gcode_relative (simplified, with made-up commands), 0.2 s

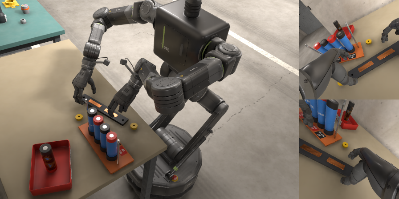R 412 -203 35, -5 17 -98, 95 31 0, 76, tips 15 1 124, 23 93 125, 7 93 125, -10 40 66, -21 39 60. L 355 -20 79, 7 -14 -99, -97 -23 -4, 76, tips 15 -1 124, 24 -92 125, 6 -93 125, -10 -40 66, -22 -39 60. Base. Camera 805 651 925, -49 -52 -69, -78 62 9

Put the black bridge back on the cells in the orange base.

T1 G91 G1 X0.5 Y0.0 Z-0.3
T2 G91 G1 X-0.7 Y-3.9 Z-27.3 A-0.8 B1.1 C2.8 S76.1
